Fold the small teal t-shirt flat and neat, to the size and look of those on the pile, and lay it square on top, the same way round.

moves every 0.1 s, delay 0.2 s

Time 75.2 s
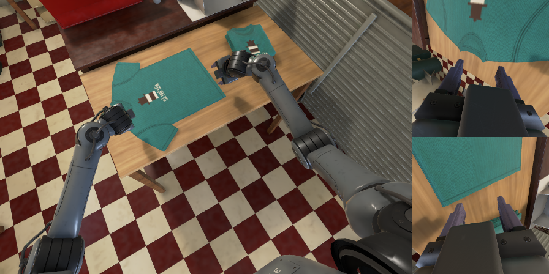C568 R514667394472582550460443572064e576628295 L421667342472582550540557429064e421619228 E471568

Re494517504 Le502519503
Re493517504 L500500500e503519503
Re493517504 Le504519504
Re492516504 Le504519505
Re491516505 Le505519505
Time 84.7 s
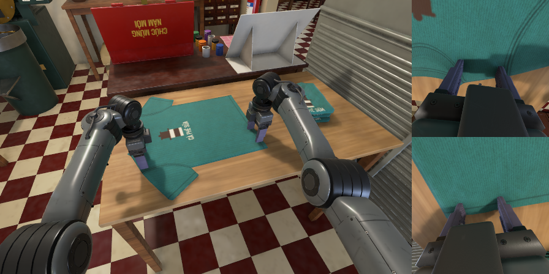C546 R549636386500600500472500596064e565585301 L446636355500600500528500404064e443580267 E484546

hold
hold
R500503498
R500503498499500500494 L500504498500500500494
hold
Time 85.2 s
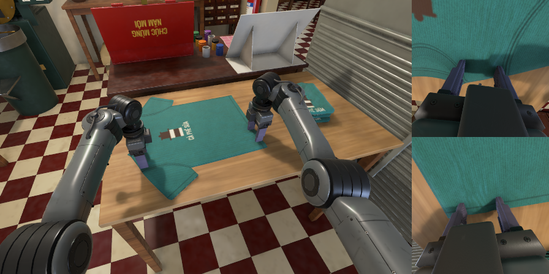C546 R549636386500600500472500596058e565585301 L446636355500600500528500404058e443580267 E484546

hold
hold
R500503498500500500494 L500504498499500500494
hold
hold
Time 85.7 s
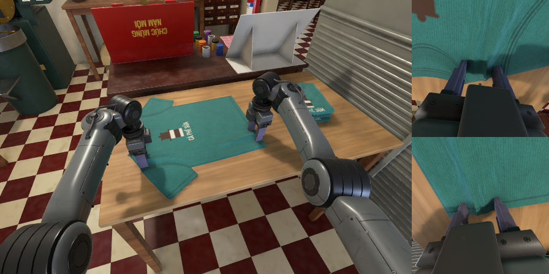C546 R549636386500600500472500596046e565585301 L446636355500600500528500404047e443580267 E484546

hold
R500503498499500500494 L501504497500500500493
hold
hold
hold
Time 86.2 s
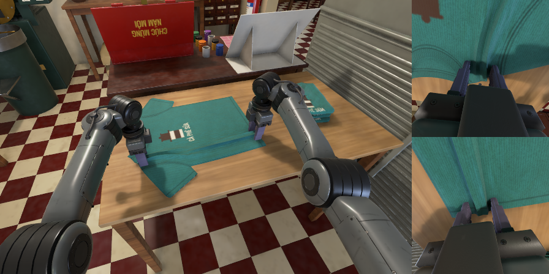C546 R549636386500600500472500596040e565584301 L446636355500600500528501404040e443580267 E484546

R500503498500500500493 L500504498499500500495
hold
hold
hold
R500503498499500500494 L500504498500500500493
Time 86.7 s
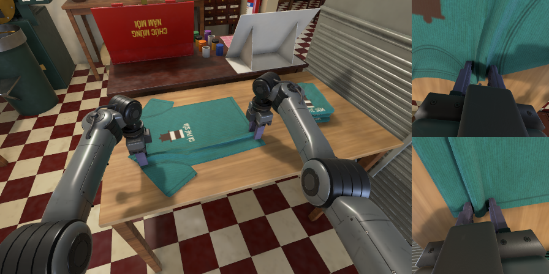C546 R549636386500600500472500596034e565584301 L446636355500600500528500404035e443580267 E484546

hold
hold
R500504498500500500500 L500504497499500500500
R500504498500500500494 L500504497499500500494
hold
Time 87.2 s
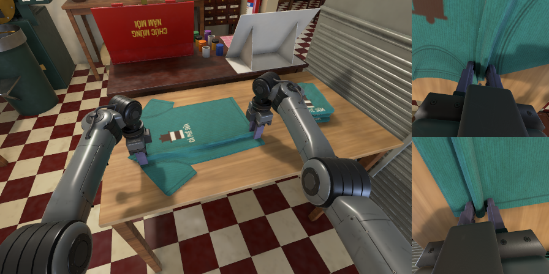C546 R549636386500600500472500596028e565584301 L446636355500600500528500404028e443580267 E484546

hold
hold
R500503497499500500493 L500504498499500500493
hold
hold
hold
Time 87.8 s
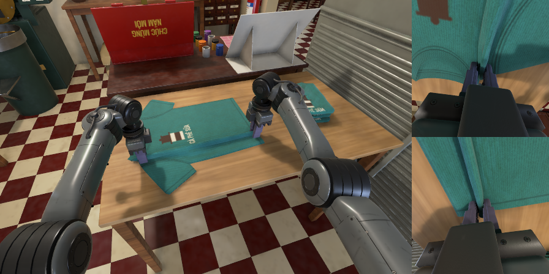C546 R549636386500600500472501596015e565584301 L446636355500600500528500404015e443579267 E484546

R500503498500500500492 L501504497500500500492
R500503498500500500492 L501504497500500500492
hold
hold
hold
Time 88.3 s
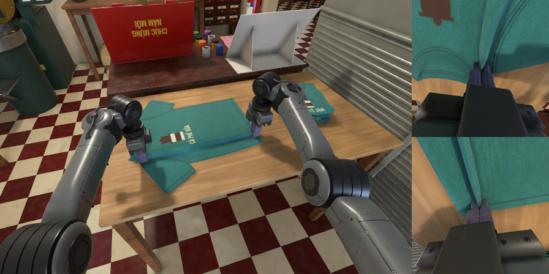C546 R549636386500600500472500596006e565584301 L446635355500600500528500404006e443580267 E484546

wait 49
R500502498 L500502498
R500501498 L500501498
R500498498501500500500 L500499498500500500500
R500495499 L500496498501500500500
R500493499501500501500 L499493499502500500500
R500491500502500501500 L499491500502500501500
R500489501 L500489500502500501500
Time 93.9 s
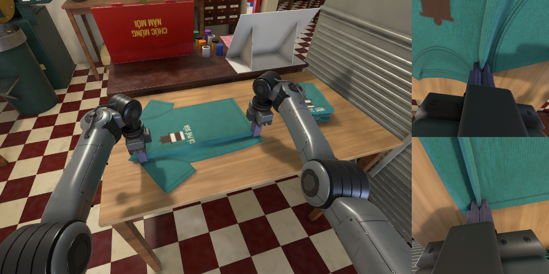C546 R549634386500600501472499596006e565585301 L446634354500600501528501404006e443581267 E484546

R501488500502500500500 L500487500502500500500
R501487500503500501500 L499486500502500501500
R501487500503501501500 L499486500502500501500
R501486501502501501500 L500486500502500501500
R500485501502500501500 L499485501503500501500
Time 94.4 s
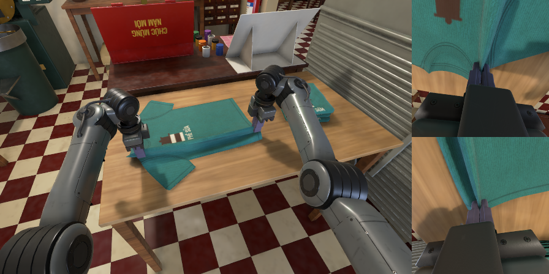C546 R549627386498600506472494596006e564586301 L446627355498600506528506404006e443582267 E484546

R500485501503500501500 L499485501503500501500
R500485501504500501500 L499485501503500501500
R500485502504500501500 L499485501504500501500
R500485502505500501500 L499485502505500501500
R500484503505500501500 L499485503505500502500
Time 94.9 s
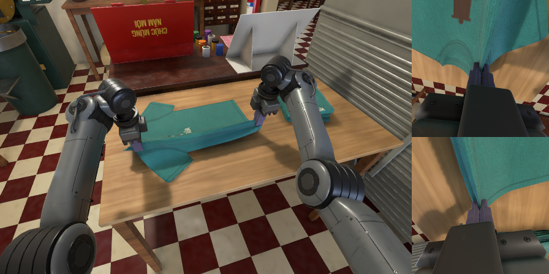C546 R549619386496599512473488595006e562586301 L445619355496599512527512405006e444583267 E484546

R500484503505500501500 L499484503505500502500
R500483504506500501500 L498484503506500501500e504507499
R499484504505500502500 L498484503506500501500e505508499
R500485504505500502500 L498484503505500502500e503506499
R500484504506500501500 L499484504505500502500e502501500
